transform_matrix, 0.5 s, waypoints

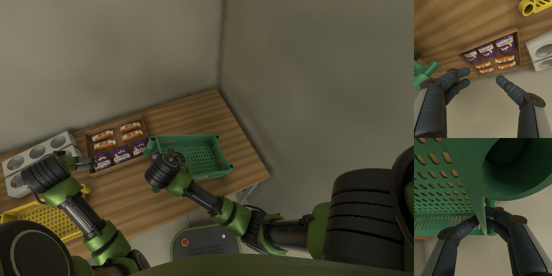R 438 131 236, 55 46 -70, -21 88 42, 0, tips 0 -7 144, 12 7 146, -12 6 145. L 442 399 279, 49 -15 -86, 27 96 -1, 46, tips 0 32 145, 12 -31 146, -12 -31 146. Base. Camera 99 -8 921, 50 -7 -86, -14 -99 0
right matrix: -0.810 -0.209 0.548 0.438 0.086 0.882 0.463 0.131 -0.580 0.422 -0.697 0.236; gripper: 0.000; thumb: 0.000 -0.007 0.144; index: 0.012 0.007 0.146; middle: -0.012 0.006 0.145
left matrix: -0.831 0.268 0.487 0.442 0.225 0.963 -0.146 0.399 -0.508 -0.012 -0.861 0.279; gripper: 0.046; thumb: 0.000 0.032 0.145; index: 0.012 -0.031 0.146; middle: -0.012 -0.031 0.146
base: 0.000 0.000 0.000

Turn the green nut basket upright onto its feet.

right matrix: -0.762 -0.251 0.597 0.428 -0.128 0.962 0.240 0.156 -0.635 0.107 -0.765 0.126; thumb: 0.000 0.027 0.119; index: 0.012 -0.022 0.128; middle: -0.012 -0.021 0.129
left matrix: -0.842 0.242 0.482 0.443 0.210 0.970 -0.120 0.403 -0.497 0.000 -0.868 0.279
